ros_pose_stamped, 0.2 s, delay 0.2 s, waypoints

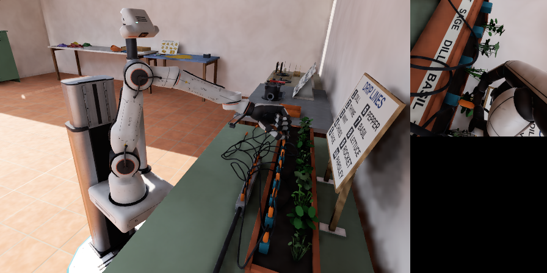R 525 512 981, 88 -17 -44, 19 98 1, 0, tips 26 59 153, 34 76 158, 9 64 89, -14 61 79, -31 60 72. Base. Camera 882 -432 1420, -60 68 -43, 74 67 3
pose: {position: {x: 0.5252, y: 0.5115, z: 0.9807}, orientation: {x: 0.084, y: 0.845, z: -0.046, w: 0.526}}
gripper: {position: 0.0000}
thumb: {thumb_x: 0.0262, thumb_y: 0.0588, thumb_z: 0.1527}
index: {index_x: 0.0337, index_y: 0.0755, index_z: 0.1580}
middle: {middle_x: 0.0094, middle_y: 0.0641, middle_z: 0.0889}
ring: {ring_x: -0.0141, ring_y: 0.0610, ring_z: 0.0791}
little: {little_x: -0.0311, little_y: 0.0598, little_z: 0.0721}
base: {forward: 0.0000, left: 0.0000, turn_left: 0.000}

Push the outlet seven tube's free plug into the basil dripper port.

pose: {position: {x: 0.5240, y: 0.5084, z: 0.9688}, orientation: {x: 0.098, y: 0.847, z: -0.062, w: 0.519}}
thumb: {thumb_x: 0.0264, thumb_y: 0.0701, thumb_z: 0.1469}
index: {index_x: 0.0295, index_y: 0.0618, index_z: 0.1482}
middle: {middle_x: 0.0094, middle_y: 0.0634, middle_z: 0.0896}
ring: {ring_x: -0.0142, ring_y: 0.0607, ring_z: 0.0794}
little: {little_x: -0.0302, little_y: 0.0592, little_z: 0.0724}
